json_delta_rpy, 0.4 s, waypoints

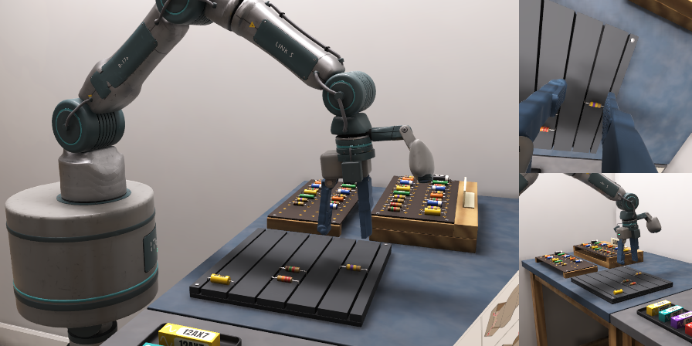R 607 -347 65, 12 -4 -99, 91 -39 12, 60. Camera 392 -1283 394, 3 97 -23, 100 -3 -1

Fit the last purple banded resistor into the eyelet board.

{"arm": {"position": {"x": 7.9, "y": -45.4, "z": -25.2}, "rotation": {"roll": -0.5, "pitch": -0.5, "yaw": 0.0}}}
